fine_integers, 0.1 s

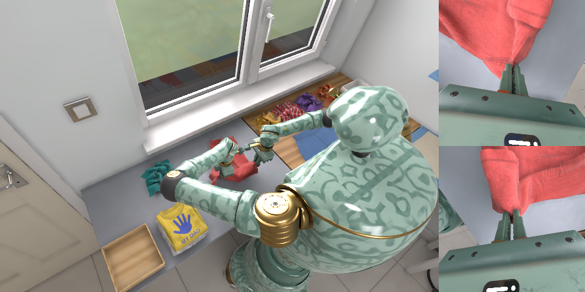R 375 -52 109, 6 8 -99, 99 -11 5, 7. L 407 127 100, 5 0 -100, -98 21 -4, 3. Base. Camera -31 490 1049, 49 -37 -79, -55 -83 5
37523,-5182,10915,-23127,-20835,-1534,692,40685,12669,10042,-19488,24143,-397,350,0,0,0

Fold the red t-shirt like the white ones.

38201,-5171,12358,-23061,-21101,-1740,527,41139,12740,11430,-19717,23852,-637,0,19,-4,-1
